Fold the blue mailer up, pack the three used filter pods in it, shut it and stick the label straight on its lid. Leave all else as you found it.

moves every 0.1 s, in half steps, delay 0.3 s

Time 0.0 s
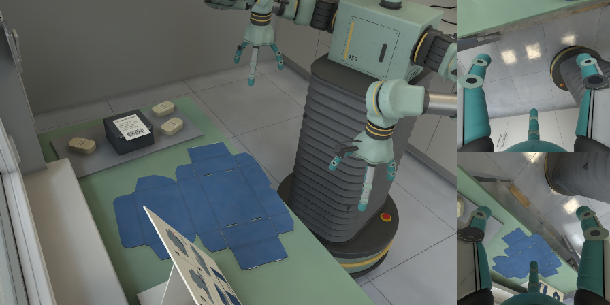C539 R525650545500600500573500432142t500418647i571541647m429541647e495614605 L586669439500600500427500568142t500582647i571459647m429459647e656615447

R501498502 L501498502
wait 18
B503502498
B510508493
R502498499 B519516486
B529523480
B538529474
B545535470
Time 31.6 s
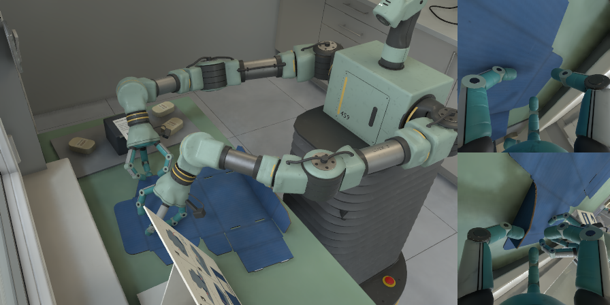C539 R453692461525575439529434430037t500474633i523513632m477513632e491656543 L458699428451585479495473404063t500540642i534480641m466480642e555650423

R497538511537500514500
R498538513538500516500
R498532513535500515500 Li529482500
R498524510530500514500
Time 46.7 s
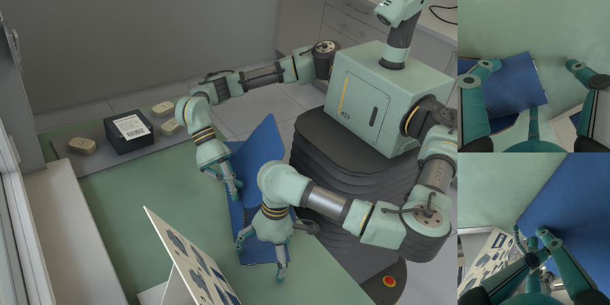C539 R507691448545568442588456516026t500534630i507509654m484508655e494672548 L530702408502600497529497404119t500565647i558468647m438465646e594646382

Ri509507503 Li489497501m512512502
Ri511508503 Lm513512502
Ri511508502
Ri511507502 Li488497501m514511502
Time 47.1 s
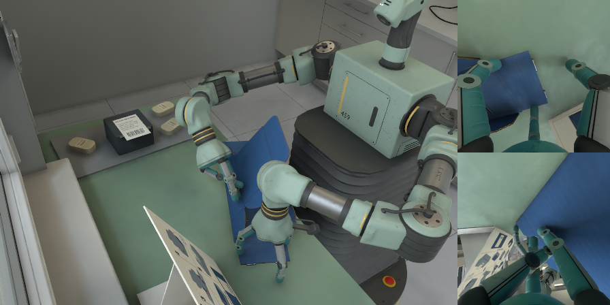C539 R507691448545568441588456516028t500534630i509511655m484508655e494672548 L530702408502600497529497404118t500565647i558468647m439467646e594646382

Ri507504501 Lm514511502
Ri508504501 Li487497502m515510502
R503502501501502502500i503501500 Lm515510502
R507508505502506504500i509505501 Li486498502m515509502
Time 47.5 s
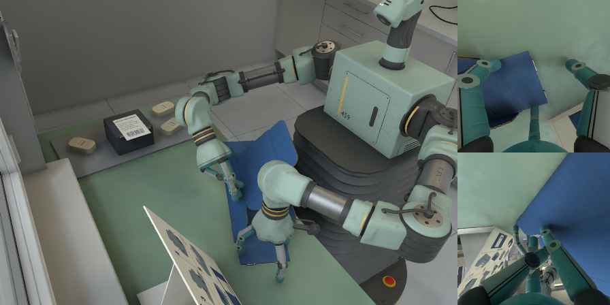C539 R507691448545568442588456516031t500534630i513514656m484508655e494672548 L530702408501600497529496404117t500565647i558467646m441468646e594646382

R512514510503508505500i504501500 Lm516509502
R515518510503508505500i512505501 Li485498502
R516520509i513504501
R514520506502504504500i515505501 Li484498502m515508502
R514520504502502504500 Lm515507502
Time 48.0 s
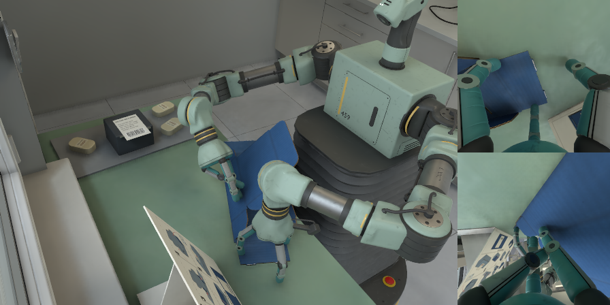C539 R507692448544568441589456515030t500534630i511513655m484508655e494672549 L530702408501600496530496405116t500565647i559467646m442469646e594646381

R512518501i517504501 Li484498502
R511516499504500503500i516503501 Li484498502m515506502
Ri519504503 Li484499502
R506512499i519503504 Li483499502m514505502
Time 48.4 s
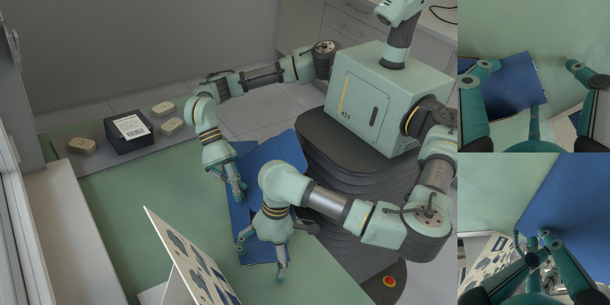C539 R509694450540570440590458512028t500534630i507512653m484508655e494674551 L530702408501600496530496405115t500565647i558467646m444470647e594646381

Ri522504505
Ri520503506 Li483500502m513504502
Ri523503506
Ri521501506
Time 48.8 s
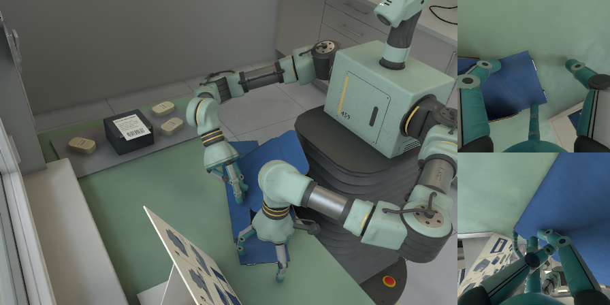C539 R510695450539570441591459511028t500534630i507512650m484508655e494674551 L530702408500600496530496405114t500565647i557466646m445470647e594646381

Li484501502m513503502
Ri523501506
Ri523501506 Li484502502
Ri523501505 Lm512503501
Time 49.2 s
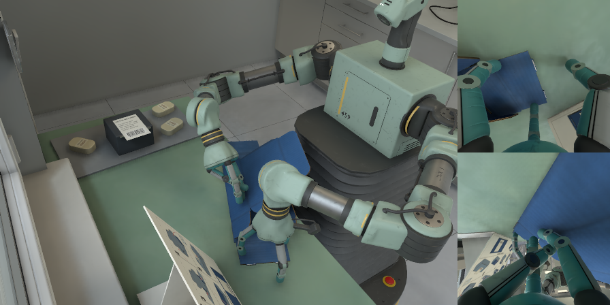C539 R510695450539571441591459511028t500534630i507513651m484508655e494674551 L530702408500600496530496405114t500565647i557466646m445469647e594646381

Ri522499504 Lm512502501
R504508498502500499500i524500504 Li484503502
R495496496501500497500i525501505
R484482495499498494500i525503505 Lm512501501
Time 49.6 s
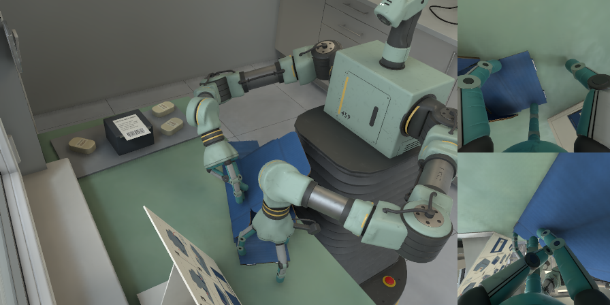C539 R510695450539570441591459511027t500534630i507511653m484508655e494674551 L530702408500600496531496405114t500565647i556466647m445469647e594646381

R467470493496498488500i524504504 Lm511501501
R451466497493498486500i524507503 Li484504502
R433472506491502482500i521506501
R418488521488504481500i514506500 Lm511501501
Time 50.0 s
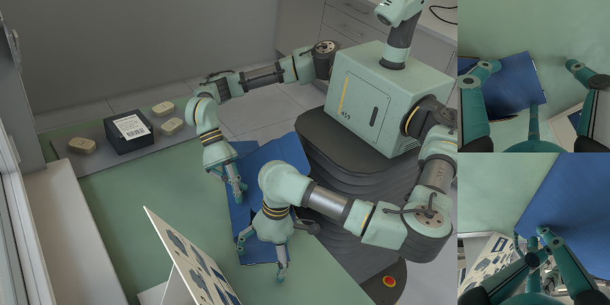C539 R510694450540570441590459511027t500534630i511508654m484508655e494674551 L530702408501600496531496405114t500565647i556466647m445469647e594646381

R405516543491510482500i508505500 Li483505501
R401538557493514483500i504506500 Lm510500501
R400532546i489504500
R406512536501510493500i484501499 Li484506502
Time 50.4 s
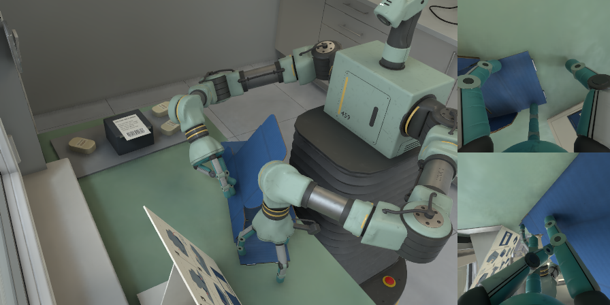C539 R500690450546564438586451513042t500534630i534512658m484508655e494672551 L530702408501600497531497405114t500565647i556466647m445469647e594646381

R415478554510508497500i485499499
R426458587518512500500i491499499
R434444619524514499500 Li484506502m510499502
R440438636527518499500
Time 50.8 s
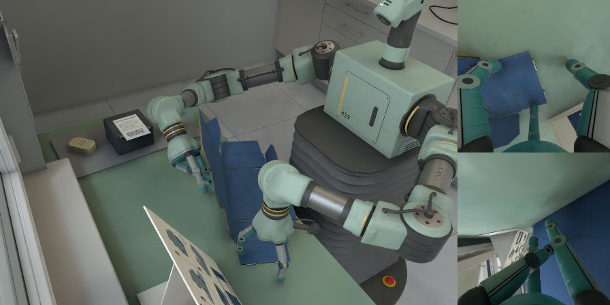C539 R485694457547558433583445510038t500534630i525516658m484508655e494673555 L530702408501600496531496405114t500565647i556466646m444469646e594646381

R443436641531518499500 Li484507502m509499502
R449436640534522500500
R466438633546532501500
R487442625558544503500 Lm509498501
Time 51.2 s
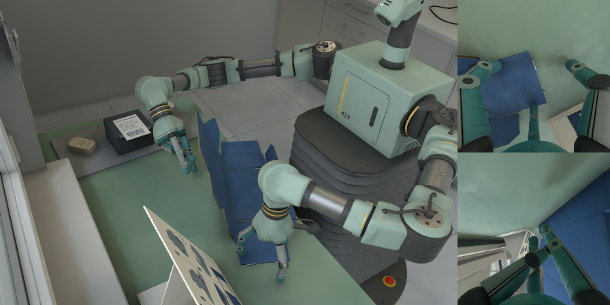C539 R474687472543565437583444498033t500534630i516515657m484508655e492663563 L530702408501600496531496405114t500565647i556466646m445469647e594646381

R511452607566556506500 Li484507502
R525460591571564510500 Lm508498501
R536468576569570515500
R538472564564566518500 Li484508502m508497501
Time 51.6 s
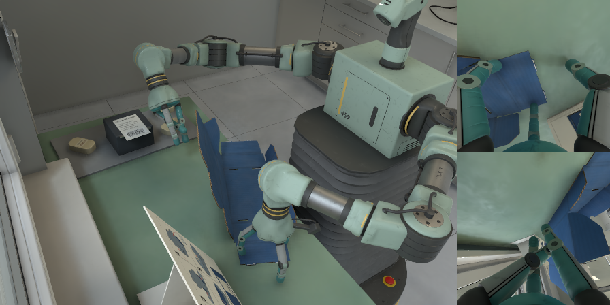C539 R467678494533578447581447474033t500534630i516515657m484508655e493651576 L530702408501600496532496405113t500565647i556467646m445469647e594646381

R530480543544550515500
Lm507497502
Li484508503
hold
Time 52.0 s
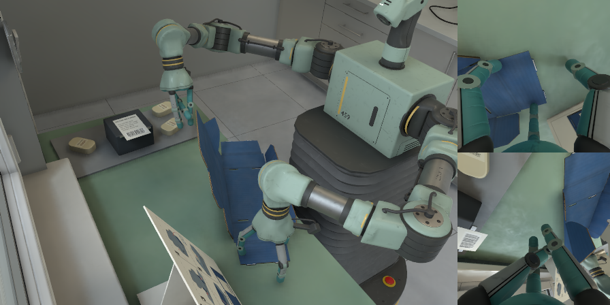C539 R470674507515593467569466436033t500534630i516515657m484508655e495641583 L530702408501600496532496405113t500565647i556467646m445469647e594646381

Lm507497501
Li484508502
Lm506496501
hold
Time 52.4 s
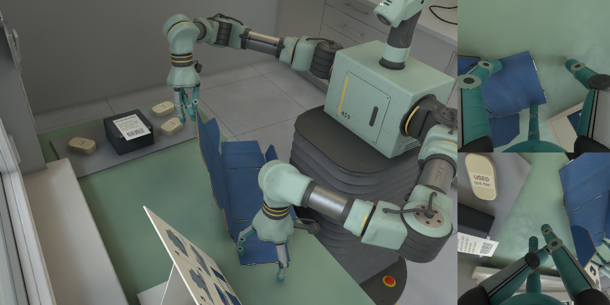C539 R473672512506598479558480421033t500534630i516515657m484508655e495638584 L530702408501600496532496405113t500565647i556467647m445468647e594646381

Li484509502m506496501
Lm506496500
R499500498 Li485509501
Lm505495500
hold
R501498497
Lm505495501
Lt500499499i486508501m507497501
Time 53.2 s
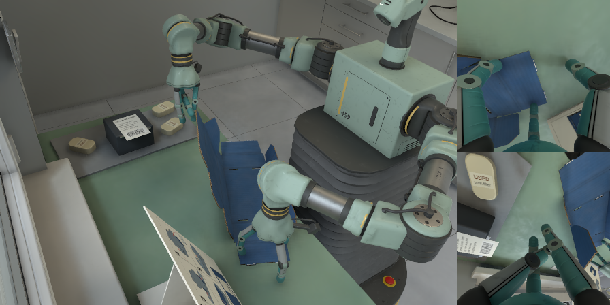C539 R473672512506598480558480421033t500534630i516515657m484508655e495638584 L530702408501600497532496405113t500565647i556467647m445468646e594646382

L504510498t500491499i488507500m510504500
L504488498t500488499m512506500
L508452503492508497500t500489500
L514410509495520498500i489507501m512507501
L520384530497540499500t500496500i489506497m511507498
L529388555498564501500t500497500i490506494m510507495
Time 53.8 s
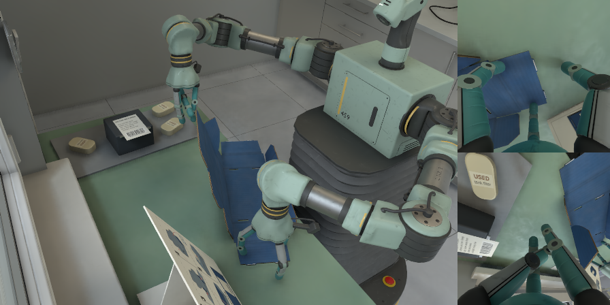C539 R472672511506598480558480421033t500534630i516515657m484508655e495638584 L530702408502600496531495405097t500556646i548472646m450471646e594646382

L534420577499584503500t500495500i490506491m510506491
L536456594501598506500t500491497i489507489m511507488
L538484602499604507500t500488493i490506492m510506491
L538498606499606507500t500488491i497502495m504502495
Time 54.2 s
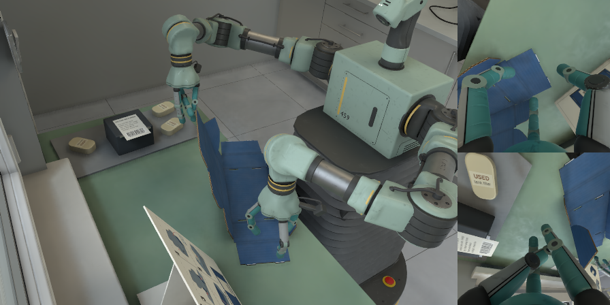C539 R473672511506598480558480421033t500534630i516515657m484508655e495638584 L533686413500600493510493401072t500550646i535479643m464479643e594635382

L539504608496608509500t500487489i498501498m503501498
L537506609494608510500t500490495i498501499m502501499
L537506609492608511500t500493501i490506496m509505496
L537506609491606509500t500507505i498501500m501501500
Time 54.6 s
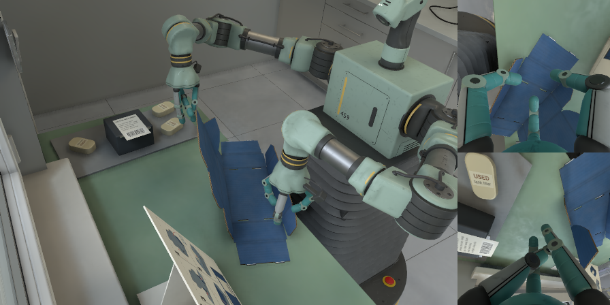C539 R472672511506598480558480421033t500534630i516515657m484508655e495638584 L538683428493600494456492410048t500536639i526485633m474485633e593631383

L535512606489602510500t500502499
L534522599487596509500t500495493i499500500m501501500
L525540577489576508500t500494495i502499501m499499501
L512558548494548506500m499499501
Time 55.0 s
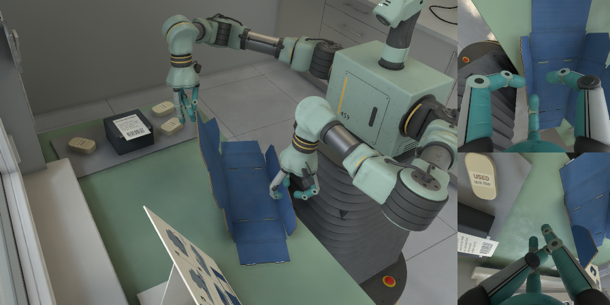C539 R472672511506598480558480421033t500534630i516515657m484508655e495638584 L543684445485599496415485449038t500532638i521488631m479488631e588630387

L498568522
L489568506
L488552499
L492532497
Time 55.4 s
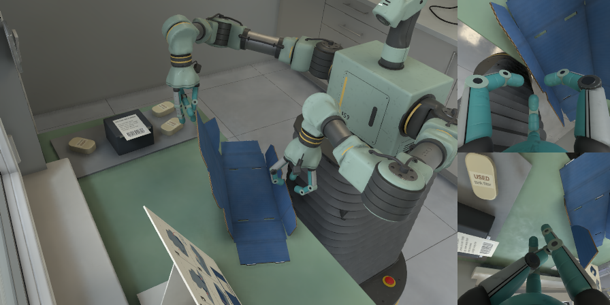C539 R472672511506598480558480421033t500534630i516515657m484508655e495638584 L546691457480598497403479486038t500527633i523487633m477487632e581630392

hold
hold
hold
hold
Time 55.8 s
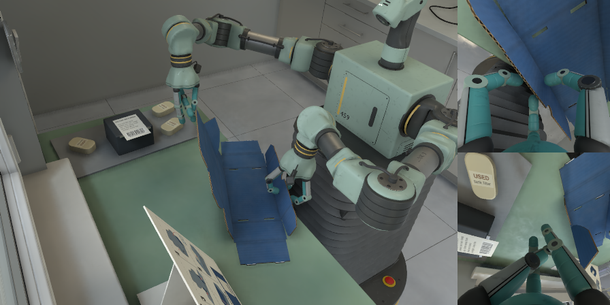C539 R472672511506598480558480421033t500534630i516515657m484508655e495638584 L544699457479598498403479488039t500527633i524486633m476486633e579636392

hold
Lt500499500i499501500m501501500
Lt500495500i495503500m504503500
L500496500
Lt500496500i495502500m505503500
L498496501t500497500i495503500m505502500
L500496500t500497500i495503500m505502500
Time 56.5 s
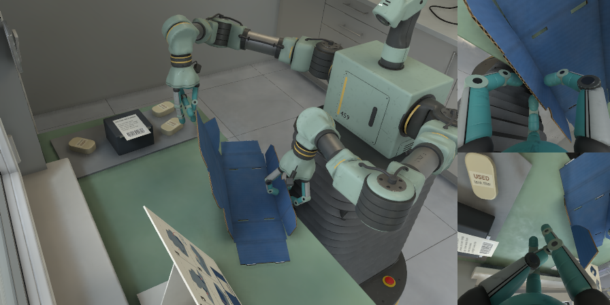C539 R472672511506598480558480421033t500534630i516515657m484508655e495638584 L544699457479598498403479488036t500526633i522487633m477487633e579637392

L500496500t500497500i495503500m505502500
L499496498t500496500i495503500m504503500
L499496498t500496500i495503500m504503500
L499496498t500495500i495503500m504503500
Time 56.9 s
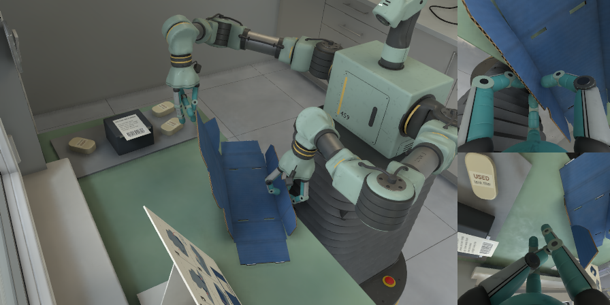C539 R472672511506598480558480421033t500534630i516515657m484508655e495638584 L544699457479598498403479488024t500521633i516491633m483490633e579637393

L499496498t500495500i495503500m505503500
Lt500495500i495503500m505503500
L497496499t500495499i495503499m505503499
L493496499500494500500t500500499i495503499m505503499
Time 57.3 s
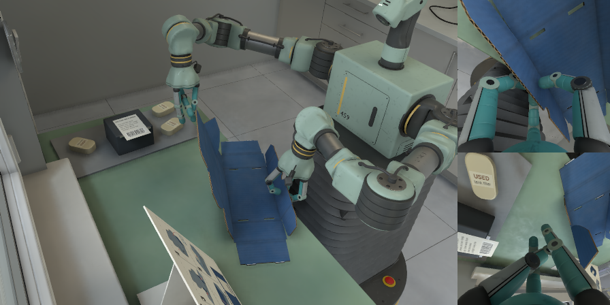C539 R472672511506598480558480421033t500534630i516515657m484508655e495638584 L543699457479598498403479488014t500517633i511494633m487493633e579637393

L485496497500486500500t500499499i498501499m501501499
L480498497500478500500t500492494i490506491m509505492
L476498497500476500500t500485489i483510482m517510483
L476498497500476500500t500481486i478513476m522513477
